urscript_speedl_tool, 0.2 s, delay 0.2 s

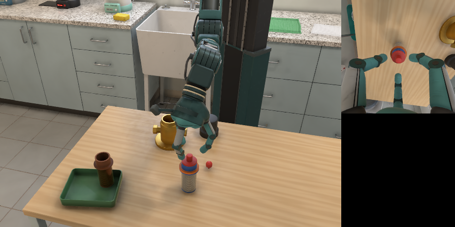R 43 582 700, -1 100 -2, 56 2 83, 58, tips 0 -37 152, 32 19 153, -33 19 153. Base. Camera 1603, -1 55 83, 100 1 0

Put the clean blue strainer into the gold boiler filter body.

speedl(in_tool([-0.004, 0.007, 0.086, 0.00, 0.00, 0.00]), a=5)
rq_move(155)
set_thumb([0.000, 0.000, 0.000])
set_index([0.000, 0.000, 0.000])
set_middle([0.000, 0.000, 0.000])
set_base([0.000, 0.000, 0.00])
